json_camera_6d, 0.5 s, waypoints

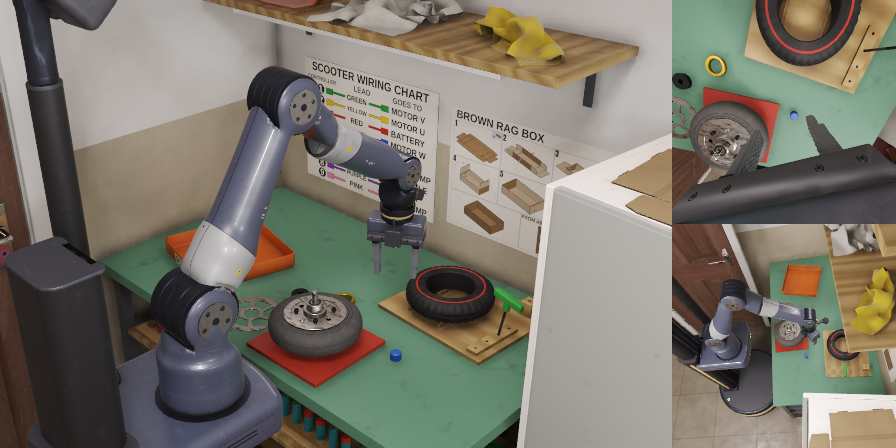R 121 92 1739, 1 88 48, 97 11 -22, 63. Base. Camera 1060, -1 -89 -45
{"arm": {"position": [0.121, 0.092, 1.739], "rotation": [0.251, -0.469, 0.847, 0.968, 0.115, -0.224], "gripper": 0.063}, "base": [0.000, 0.000, 0.000]}

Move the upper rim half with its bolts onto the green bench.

{"arm": {"position": [-0.045, 0.119, 1.753], "rotation": [0.680, -0.346, 0.647, 0.733, 0.303, -0.609], "gripper": 0.063}, "base": [0.000, 0.000, 0.000]}
